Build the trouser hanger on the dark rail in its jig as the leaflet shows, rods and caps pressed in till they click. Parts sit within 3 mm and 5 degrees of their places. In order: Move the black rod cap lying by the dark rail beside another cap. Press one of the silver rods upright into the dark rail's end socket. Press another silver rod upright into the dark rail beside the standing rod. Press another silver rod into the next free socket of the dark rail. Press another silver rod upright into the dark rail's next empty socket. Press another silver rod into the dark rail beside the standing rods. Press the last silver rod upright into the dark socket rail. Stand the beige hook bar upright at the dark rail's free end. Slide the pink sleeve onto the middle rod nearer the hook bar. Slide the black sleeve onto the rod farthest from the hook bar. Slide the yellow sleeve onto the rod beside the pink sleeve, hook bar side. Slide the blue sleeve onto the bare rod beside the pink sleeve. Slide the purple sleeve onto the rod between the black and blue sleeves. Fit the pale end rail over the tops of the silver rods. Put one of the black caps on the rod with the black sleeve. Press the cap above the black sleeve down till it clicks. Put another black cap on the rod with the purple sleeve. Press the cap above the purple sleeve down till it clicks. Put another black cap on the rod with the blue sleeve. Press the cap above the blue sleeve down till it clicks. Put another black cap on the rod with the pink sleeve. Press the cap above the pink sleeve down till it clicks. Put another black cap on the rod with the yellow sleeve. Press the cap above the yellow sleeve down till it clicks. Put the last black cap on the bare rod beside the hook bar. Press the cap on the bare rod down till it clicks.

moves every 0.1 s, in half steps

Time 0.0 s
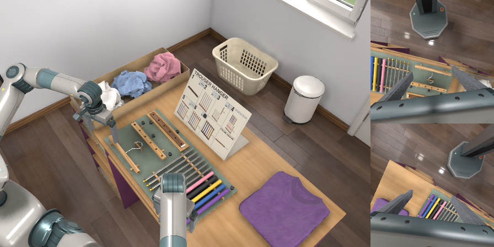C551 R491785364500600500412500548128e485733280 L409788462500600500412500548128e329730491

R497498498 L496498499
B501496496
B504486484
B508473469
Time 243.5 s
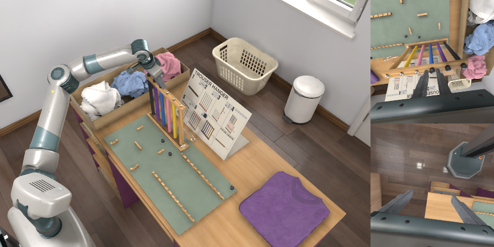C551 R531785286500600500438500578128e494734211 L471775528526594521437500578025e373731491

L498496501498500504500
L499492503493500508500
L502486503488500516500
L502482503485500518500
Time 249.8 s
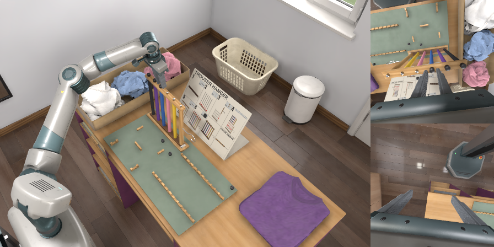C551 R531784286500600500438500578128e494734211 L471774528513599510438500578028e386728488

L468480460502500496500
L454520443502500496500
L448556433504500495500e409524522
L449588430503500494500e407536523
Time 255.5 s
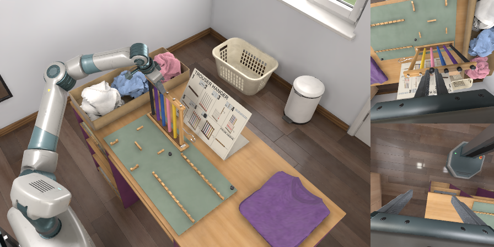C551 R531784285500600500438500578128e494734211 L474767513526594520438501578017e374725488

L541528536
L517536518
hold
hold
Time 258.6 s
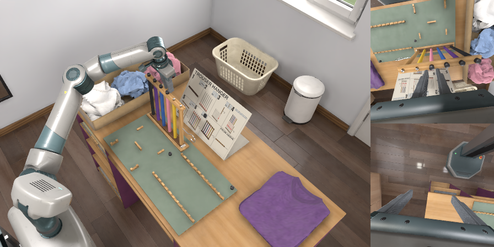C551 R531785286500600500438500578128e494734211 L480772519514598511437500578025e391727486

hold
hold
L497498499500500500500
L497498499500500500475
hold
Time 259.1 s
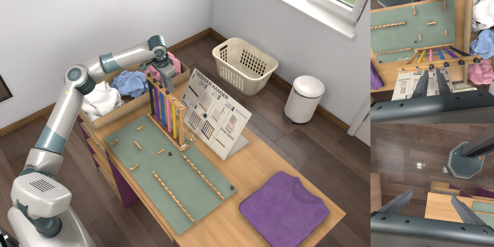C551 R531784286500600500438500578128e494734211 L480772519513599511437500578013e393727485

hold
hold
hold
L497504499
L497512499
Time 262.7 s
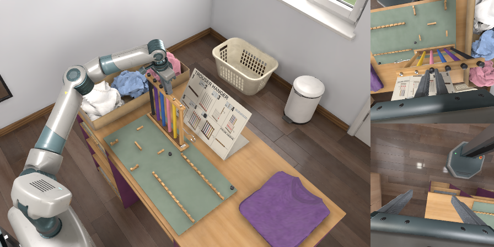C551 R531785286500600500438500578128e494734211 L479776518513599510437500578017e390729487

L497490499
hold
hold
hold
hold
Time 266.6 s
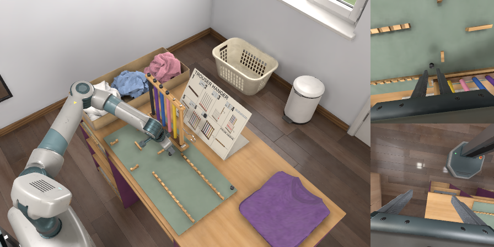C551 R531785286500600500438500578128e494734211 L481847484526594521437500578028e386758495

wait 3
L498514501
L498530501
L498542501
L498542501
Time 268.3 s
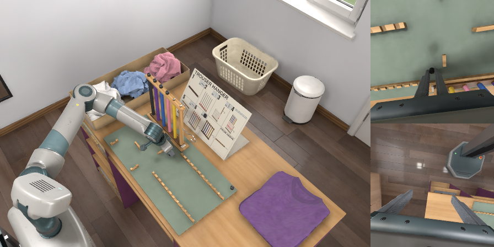C551 R531785286500600500438500578128e494734211 L481855484526594521437500578017e387762495

L498476501e502486499
L498452501e497470499
L498416504e490454499
L494392506e483442498
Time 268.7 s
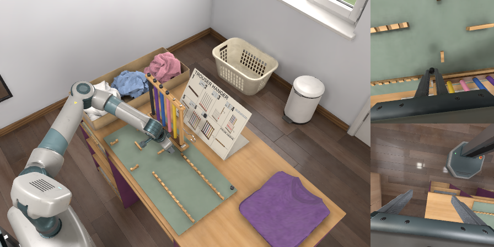C551 R531785286500600500438500578128e494734211 L481846485526594521437500578017e386758495

L494370513e471434498
Re499494503 L490362519e470432496
L488360523500500500500e471434493
L489358525e473436492
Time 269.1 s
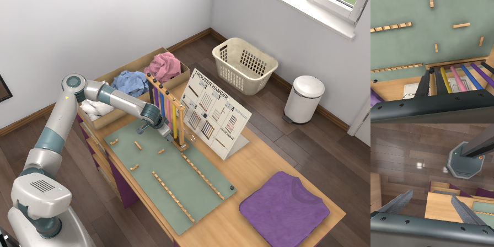C551 R531785286500600500437500578128e494734211 L480824488527594521437500578017e381747494

L489358525e476438491
L489358525e480440489
L489358525e483444487
L487358526e487444485
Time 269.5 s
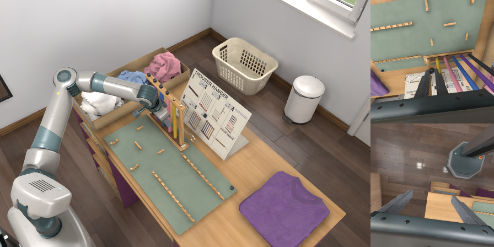C551 R531785286500600500438500578128e494734211 L478803491527594521438500578017e376737492

L487358526e490446483
L490360527e498444480
L497362531e509446479
L509370541e524450477
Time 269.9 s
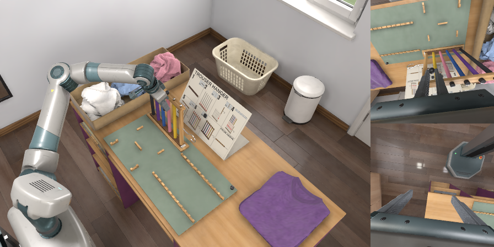C551 R531784286500600500438500578128e494734211 L477780496527594521437501578017e375727489

L536400555e549464477
L557442569e571482478
L556494558
L541528539
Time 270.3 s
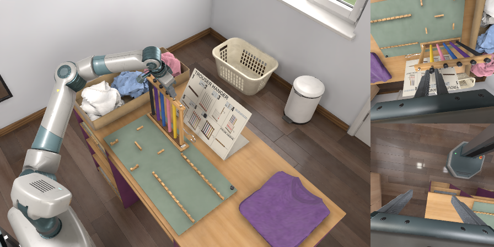C551 R531785285500600500438500578128e494734211 L485767506526595520438501578017e384723486

L518534520
hold
L497506502
hold
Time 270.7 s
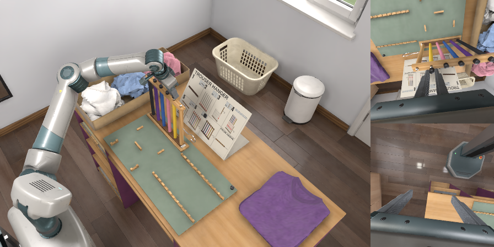C551 R531784286500600500438500578128e494734211 L487772508527594521437500578017e386725486

hold
hold
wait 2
L497500499
L497504499
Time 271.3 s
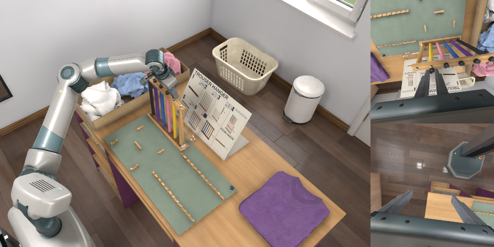C551 R531785286500600500438500578128e494734211 L487772508526594521437500578017e386725486

L499510498
L497514499
L497516499
L496514500
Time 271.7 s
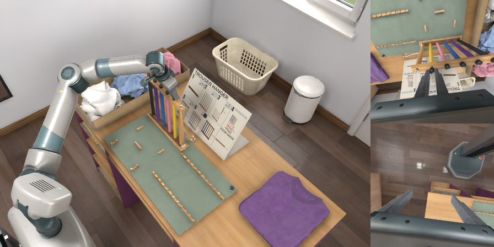C551 R531785286500600500438500578128e494734211 L488774508526594521437500578017e386726487

L497510499
L497506499500500500510
L497502499500500500508
hold
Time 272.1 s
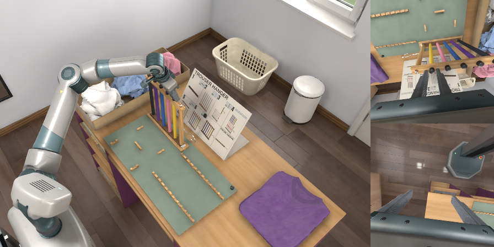C551 R531785286500600500438500578128e494734211 L487776508526594521437500578025e386727487

hold
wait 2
L498494501498500504500
L498490501493500508500
L501484502487500514500
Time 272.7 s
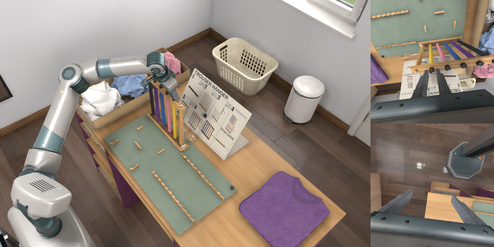C551 R531784286500600500438500578128e494734211 L487775508525595520437500578025e387727487

L502482503485500518500
L504482502487500517500
L501486502490500515500
L498490501493500508500
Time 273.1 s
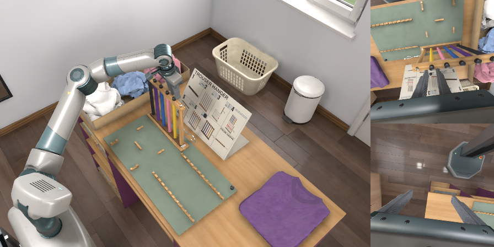C551 R531785286500600500438500578128e494734211 L488773508515598512437500578025e396726483

hold
hold
hold
L498498501500500500475
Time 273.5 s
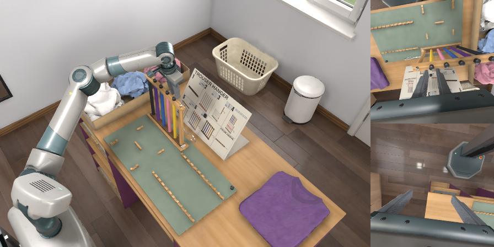C551 R531785286500600500438500578128e494734211 L488772509513599510437501578025e398725483

hold
hold
hold
hold
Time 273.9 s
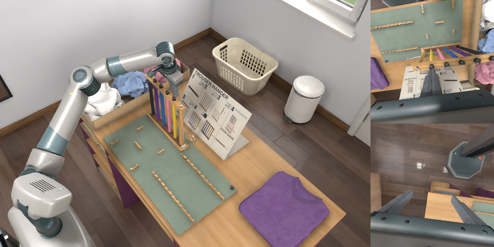C551 R531785286500600500438500578128e494734211 L489772509513599510437500578000e399725483

hold
hold
L497504499
L497510499
L497522499
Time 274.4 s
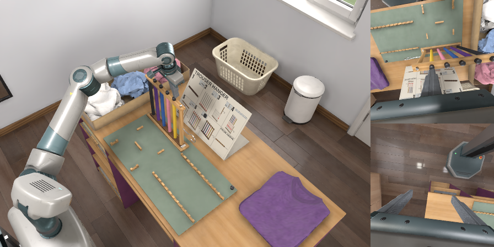C551 R531785286500600500438500578128e494734211 L489773509513599510437500578000e398726483

L496530500
L496540500e497514506
L497548502
L499548503
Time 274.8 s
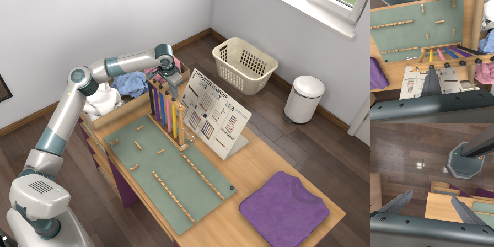C551 R530784285500600500437500578128e494734211 L488773508515598511437501578000e397726483

L500546504
L500532504
L500516504
L500504504
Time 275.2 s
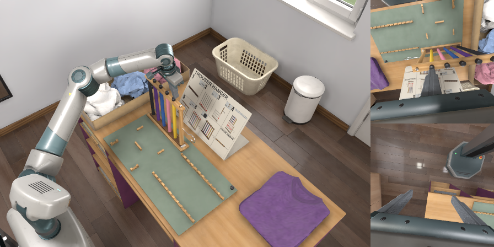C551 R531785285500600500438500578128e494734211 L488773508514598511437500578000e398726483

L499494503
L496490500
L495490498500500500526
hold
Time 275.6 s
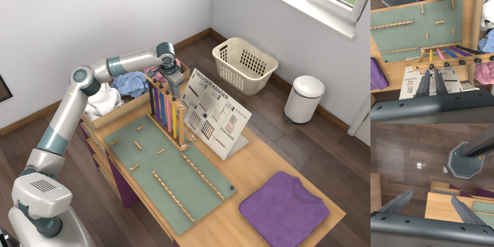C551 R531785286500600500438500578128e494734211 L489773509513599510437500578026e399726482

hold
hold
L497502499
L495510498
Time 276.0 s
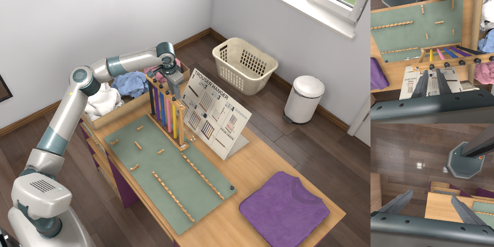C551 R531785286500600500438500578128e494734211 L489772508513599510437500578026e399725482

L492516498
L492520498
L492518498
L494512497
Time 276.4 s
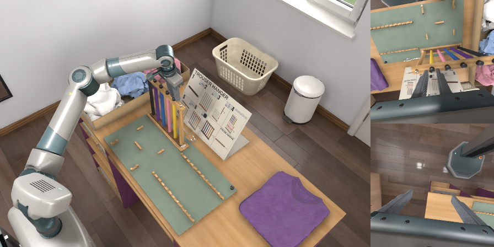C551 R531784286500600500438500578128e494734211 L488776508513599510437500578026e397727484

L495506498
hold
hold
L497500499500500500474
hold
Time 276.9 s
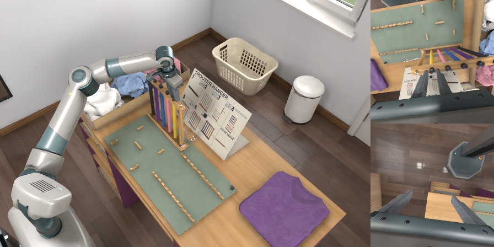C551 R531785286500600500438500578128e494734211 L488776508513599510437500578026e397727484

hold
L497498499
hold
L497494499
L497492499
hold
L497490499
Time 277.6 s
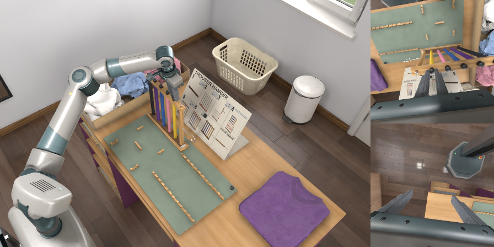C551 R531785286500600500438500578128e494734211 L488776508513599510437500578017e397727484

hold
hold
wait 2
L496496498
L496500498502500499511
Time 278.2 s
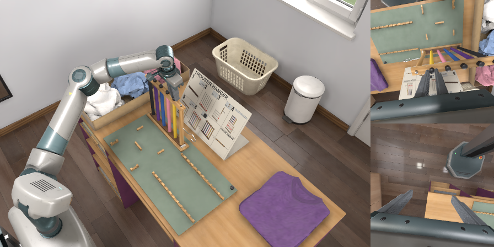C551 R531784286500600500438500578128e494734211 L488776508513599510437500578017e397727484

hold
hold
hold
hold
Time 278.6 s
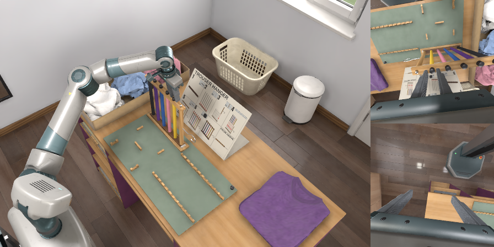C551 R531785285500600500438500578128e494734211 L488776508513599511437500578028e396727484

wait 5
L497500502
hold
hold
hold
L495478498
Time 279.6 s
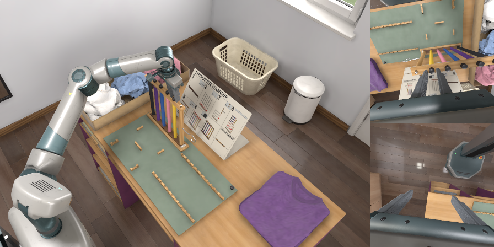C551 R531785286500600500438500578128e494734211 L487776508513599511437500578028e396727484

L496460493e507478489
L506442474e514468480
L520442447501500497500e520464475
L539462418502500496500
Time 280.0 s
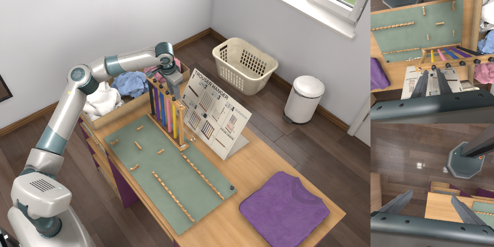C551 R531784286500600500438500578128e494733211 L489769505514598511437500578028e398723482

L555484398504500495500
L564506390504500495500
L569518387503500494500e553492472
L570530389503500494500e557496470
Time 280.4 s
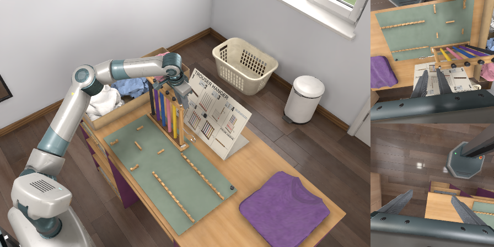C551 R531785285500600500438500578128e494734211 L498768490516598513437499578028e405720477

L571538393503500494500e562500467
L571550398502502495500e566510467
L572558404502502495500
L574568412502500495500
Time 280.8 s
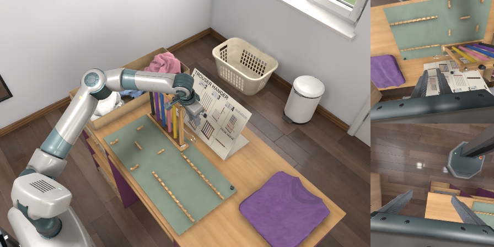C551 R531785285500600500438500578128e494734211 L512776470519597515438500578028e415720472

L574576419503500494500
L571586427
L569592435504500495500e573544463
L567600444e572550461
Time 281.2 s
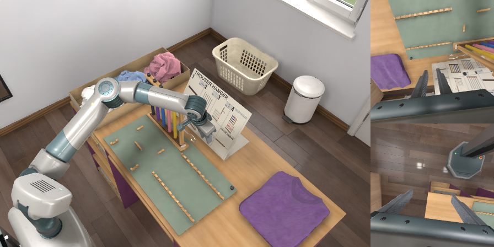C551 R531785285500600500438500578128e494733211 L525790457521596517437500578028e427727466

L568604450502500495500e571556462
L566606454502500495500e570562461
L565608456e568566457
L565608456502502496500
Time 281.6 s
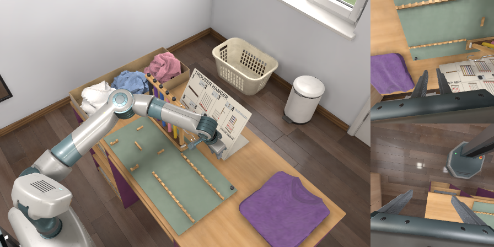C551 R531785286500600500438500578128e494733211 L536808449523596518437500578028e439736460

L565608456502502496500
L566608458504500495500
L564608459503500494500
L564608459e560582431
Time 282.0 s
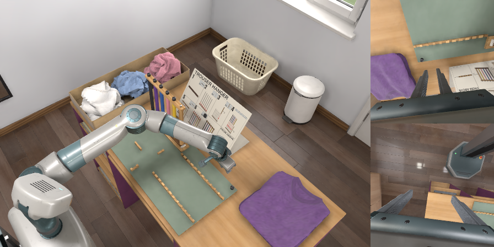C551 R531785285500600500438500578128e494733211 L547824443524595520437500578028e450749451

L559608462e557582426
L545598470502500496500
L529582479
L515552489
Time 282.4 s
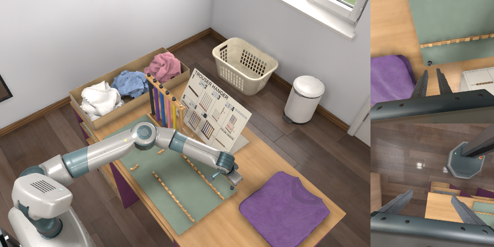C551 R531785285500600500438500578128e494733211 L557844436526594521438500578028e458761441

hold
L499506498
hold
hold
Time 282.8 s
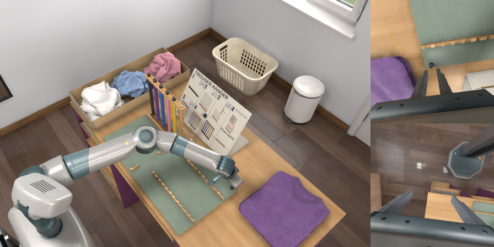C551 R531785285500600500438500578128e494733211 L558848436526594521437500578028e458764439

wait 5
L498496501
hold
hold
hold
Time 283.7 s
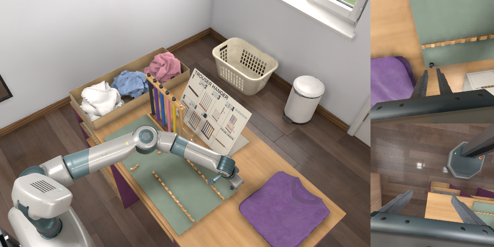C551 R531785285500600500438500578128e494733211 L558847436526594521438500578028e459764439

L496512500
L496528500
L497540502
L498540501
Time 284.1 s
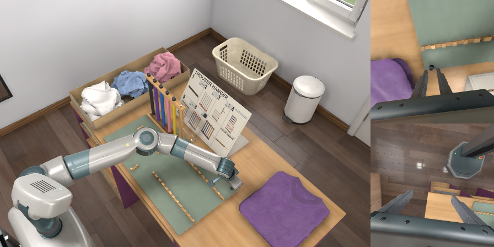C551 R531785285500600500438500578128e494733211 L558852436526594521438500578028e459766439

L498526501
L497512499
L496502500
hold
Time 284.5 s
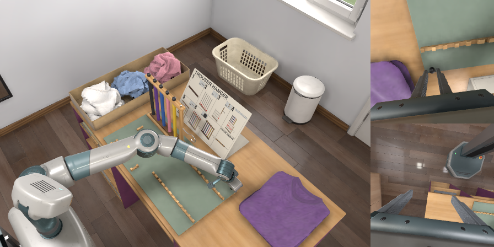C551 R531785285500600500438500578128e494733211 L558855436526594521438500578028e459769438

hold
L497498502500500500472
hold
hold
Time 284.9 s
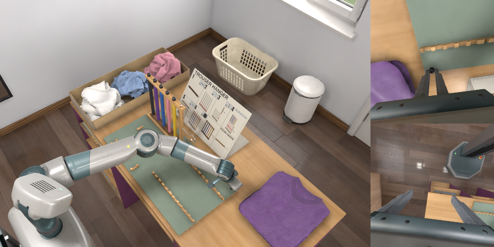C551 R531785285500600500438500578128e494733211 L558855436526594521438500578017e459769438

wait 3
L484486488
L467474475
L444454458e476444539
L425438448e472426544
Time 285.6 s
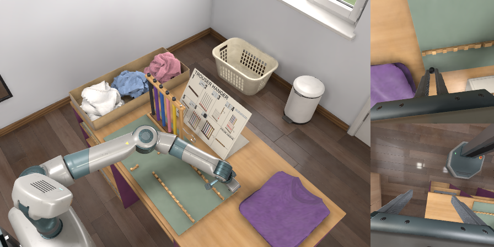C551 R531785286500600500438500578128e494733211 L554852433527594521438500578017e457765442

L410422459e462414551
L403410479e452412557
L408404516e439418567
L416402546e431424569
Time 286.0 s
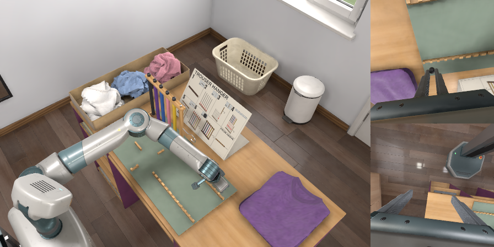C551 R531785285500600500438500578128e494734211 L540838428527594522438500578017e449749452

L421402568e425432570
L426402576e422434565
L427400578
L427400578
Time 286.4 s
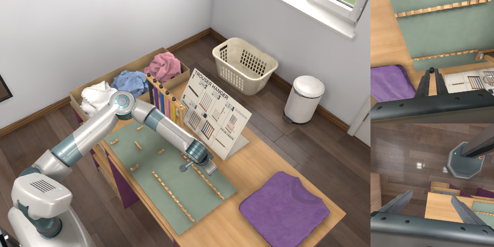C551 R531785286500600500438500578128e494734211 L527822440527594521438500578017e435738464

L427402578
L426404581
L428404580e412454543
L427404578e412454539
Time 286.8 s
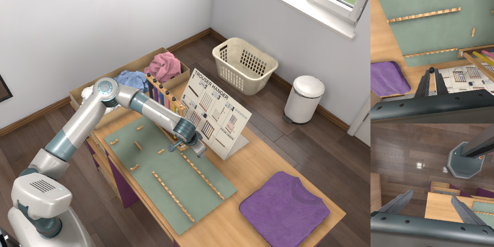C551 R531785286500600500438500578128e494734211 L517808451527594521438500578017e420729473

L427402578e411458534
L427402578e412464531
L427404578e415470528
L427404578e416470522
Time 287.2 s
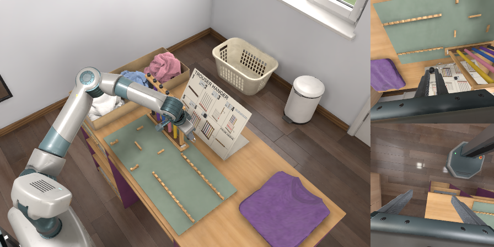C551 R531785285500600500438500578128e494734211 L504790466527594521438500578017e404723479

L427404578e419474519
L430404579e424476516
L436406587e433480512
L451412592e451486507
